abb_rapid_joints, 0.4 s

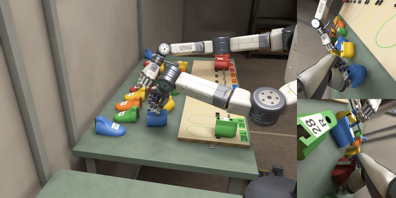R joints 75 26 -68 41 100 -54 -87, 789 -223 4, 47 -9 -88, 19 98 0, 86, tips 15 -4 124, 21 97 125, 4 97 125, -13 97 122, -27 95 107. L joints 76 23 -64 56 95 -68 -76, 718 106 47, 34 -1 -94, 7 100 1, 30, tips 15 -26 123, 21 -69 125, 4 -71 125, -13 -74 122, -27 -75 109. Torso joints 633. Base. Camera 700 1058 585, 5 -89 -45, -100 -5 -2
T_ROB_R: MoveAbsJ [75.1,26.2,-68.2,40.7,100.1,-53.8,-87.1], vmax, fine, tool0;
T_ROB_R: g_MoveTo 85.6;
T_ROB_R: Set_thumb [14.9,-3.6,124.2];
T_ROB_R: Set_index [20.9,96.9,124.9];
T_ROB_R: Set_middle [3.7,97.0,125.1];
T_ROB_R: Set_ring [-12.8,97.3,121.6];
T_ROB_R: Set_little [-27.1,94.5,107.1];
T_ROB_L: MoveAbsJ [75.7,23.1,-63.8,55.5,94.9,-68.5,-76.3], vmax, fine, tool0;
T_ROB_L: g_MoveTo 29.7;
T_ROB_L: Set_thumb [15.4,-25.6,123.2];
T_ROB_L: Set_index [20.9,-69.4,124.8];
T_ROB_L: Set_middle [3.8,-71.3,124.9];
T_ROB_L: Set_ring [-12.9,-73.5,122.0];
T_ROB_L: Set_little [-27.5,-75.5,109.4];
Set_torso [633.5];
Set_base [0.0,0.0,0.0];

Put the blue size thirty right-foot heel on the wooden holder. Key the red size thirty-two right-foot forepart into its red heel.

T_ROB_R: MoveAbsJ [75.0,26.0,-68.2,40.4,100.1,-53.7,-87.2], vmax, fine, tool0;
T_ROB_R: Set_thumb [15.0,-3.5,124.2];
T_ROB_R: Set_index [20.9,97.1,124.9];
T_ROB_R: Set_middle [3.7,97.2,125.1];
T_ROB_R: Set_ring [-12.9,97.1,121.9];
T_ROB_R: Set_little [-27.9,97.6,105.9];
T_ROB_L: g_MoveTo 39.7;
T_ROB_L: Set_thumb [14.7,-18.9,124.5];
T_ROB_L: Set_index [21.1,-73.6,125.2];
T_ROB_L: Set_middle [3.8,-73.1,125.3];
T_ROB_L: Set_ring [-12.9,-73.4,122.1];
T_ROB_L: Set_little [-27.5,-75.2,109.5];
Set_base [0.0,-0.1,0.0];
